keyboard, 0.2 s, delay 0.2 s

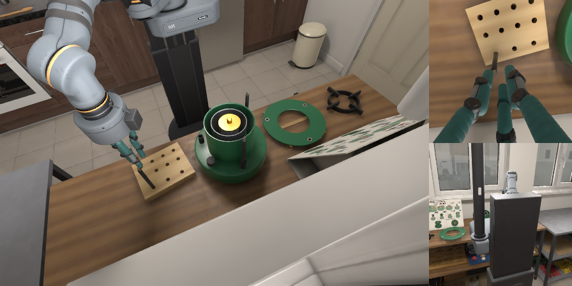R -259 479 298, 0 100 1, 55 -1 84, 22. Base. Camera 687, -7 82 57, 100 9 0

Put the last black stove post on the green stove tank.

-
